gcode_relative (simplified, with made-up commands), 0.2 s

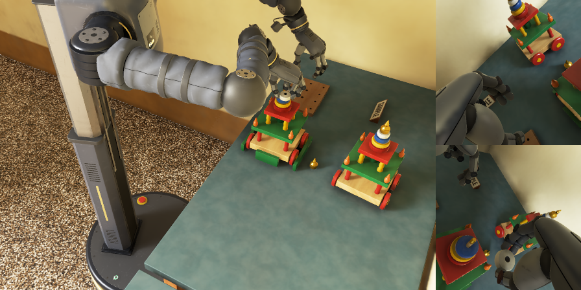R 490 47 278, 3 0 -100, 97 23 2, 26, tips 15 27 124, 23 68 125, 6 69 125, -10 43 56, -22 42 51. L 560 240 233, 0 -1 -100, -88 48 0, 50, tips 15 -14 124, 24 -79 125, 7 -79 125, -10 -40 66, -22 -39 59. Base. Camera 447 -990 1101, -10 69 -71, 99 15 0

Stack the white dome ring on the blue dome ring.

T1 G91 G1 X0.2 Y26.1 Z2.1 A0.1 B-0.1 C6.1 S11.4
T2 G91 G1 X0.0 Y0.0 Z0.0 A0.0 B0.0 C0.0 S50.0
